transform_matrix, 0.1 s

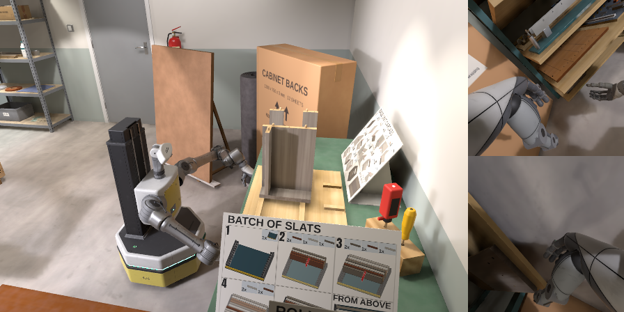R 672 53 20, 91 42 -1, -1 0 -100, 69, tips 12 9 134, 25 94 135, 6 94 135, -11 94 131. L 549 280 331, 0 0 -100, -97 26 0, 67, tips 12 -9 134, 25 -93 135, 7 -93 136, -12 -93 132. Base. Camera 872 -1559 1509, -20 87 -45, 98 21 -3
right matrix: 0.416 -0.008 0.909 0.672 -0.909 0.003 0.416 0.053 -0.006 -1.000 -0.006 0.020; gripper: 0.069; thumb: 0.012 0.009 0.134; index: 0.025 0.094 0.135; middle: 0.006 0.094 0.135; ring: -0.011 0.094 0.131
left matrix: -0.260 -0.966 0.002 0.549 -0.966 0.260 -0.002 0.280 0.001 -0.002 -1.000 0.331; gripper: 0.067; thumb: 0.012 -0.009 0.134; index: 0.025 -0.093 0.135; middle: 0.007 -0.093 0.136; ring: -0.012 -0.093 0.132
base: 0.000 0.000 0.000

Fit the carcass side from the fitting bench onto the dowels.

right matrix: 0.416 -0.009 0.909 0.689 -0.909 0.002 0.416 0.052 -0.006 -1.000 -0.007 0.013; thumb: 0.011 0.008 0.134; middle: 0.006 0.094 0.136
left matrix: -0.260 -0.966 0.003 0.549 -0.966 0.260 -0.002 0.280 0.001 -0.003 -1.000 0.331; thumb: 0.012 -0.008 0.134; index: 0.026 -0.092 0.135
